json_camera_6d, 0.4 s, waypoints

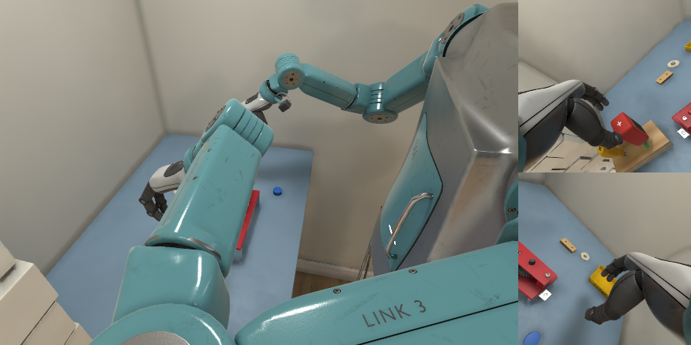R -31 -99 880, 0 78 63, -99 -10 13, 69, tips 15 4 124, 24 89 125, 6 89 125. L -133 74 529, -5 77 64, 97 20 -16, 60, tips 15 -9 125, 24 -84 126, 6 -84 126. Base. Camera 657, 0 -77 -63
{"right": {"position": [-0.031, -0.099, 0.880], "rotation": [-0.167, 0.622, -0.765, -0.986, -0.104, 0.131], "gripper": 0.069, "thumb": [0.015, 0.004, 0.124], "index": [0.024, 0.089, 0.125], "middle": [0.006, 0.089, 0.125]}, "left": {"position": [-0.133, 0.074, 0.529], "rotation": [0.248, -0.613, 0.750, 0.967, 0.195, -0.160], "gripper": 0.060, "thumb": [0.015, -0.009, 0.125], "index": [0.024, -0.084, 0.126], "middle": [0.006, -0.084, 0.126]}, "base": [0.000, 0.000, 0.000]}

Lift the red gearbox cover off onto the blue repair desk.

{"right": {"position": [-0.031, -0.099, 0.880], "rotation": [-0.169, 0.622, -0.764, -0.986, -0.105, 0.133], "gripper": 0.070, "thumb": [0.015, 0.005, 0.124], "index": [0.024, 0.089, 0.125], "middle": [0.006, 0.088, 0.125]}, "left": {"position": [-0.124, 0.064, 0.543], "rotation": [0.248, -0.612, 0.751, 0.968, 0.195, -0.160], "gripper": 0.042, "thumb": [0.015, -0.019, 0.125], "index": [0.024, -0.074, 0.126], "middle": [0.006, -0.073, 0.126]}, "base": [0.000, 0.000, 0.000]}
